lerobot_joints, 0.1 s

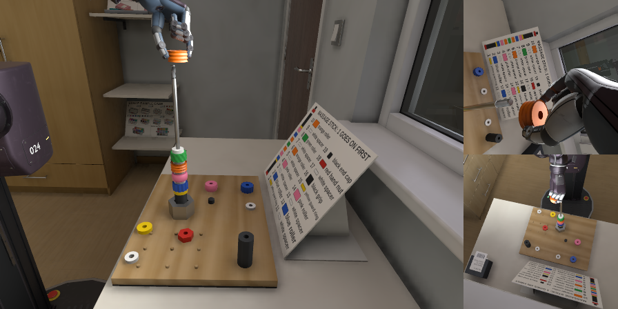R joints 157 25 -119 104 109 -72 42, 444 -61 429, 12 -32 -94, 94 34 0, 21, tips 13 16 105, 12 62 106, 6 37 53, -9 35 48, -18 35 43. Torso joints 535. Base. Camera 450 -653 472, 17 90 -41, 98 -17 2
{"j1.pos": 157.0, "j2.pos": 25.0, "j3.pos": -118.6, "j4.pos": 103.6, "j5.pos": 108.9, "j6.pos": -71.9, "j7.pos": 41.6, "grip.pos": 26, "thumb_x.pos": 12.9, "thumb_y.pos": 16.0, "thumb_z.pos": 104.6, "index_x.pos": 12.4, "index_y.pos": 61.8, "index_z.pos": 105.6, "middle_x.pos": 5.6, "middle_y.pos": 37.4, "middle_z.pos": 52.6, "ring_x.pos": -8.7, "ring_y.pos": 35.0, "ring_z.pos": 47.5, "little_x.pos": -18.1, "little_y.pos": 34.5, "little_z.pos": 43.1, "t1.pos": 535.3, "forward.pos": 0.0, "left.pos": 0.0, "turn_left.pos": 0.0}

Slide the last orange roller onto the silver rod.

{"j1.pos": 157.0, "j2.pos": 24.9, "j3.pos": -118.5, "j4.pos": 103.6, "j5.pos": 108.9, "j6.pos": -71.9, "j7.pos": 41.8, "grip.pos": 7, "thumb_x.pos": 13.8, "thumb_y.pos": 28.0, "thumb_z.pos": 102.4, "index_x.pos": 13.8, "index_y.pos": 49.4, "index_z.pos": 103.3, "middle_x.pos": 5.6, "middle_y.pos": 37.4, "middle_z.pos": 52.5, "ring_x.pos": -8.9, "ring_y.pos": 35.2, "ring_z.pos": 47.4, "little_x.pos": -17.7, "little_y.pos": 34.5, "little_z.pos": 43.0, "t1.pos": 535.3, "forward.pos": 0.0, "left.pos": 0.0, "turn_left.pos": 0.0}
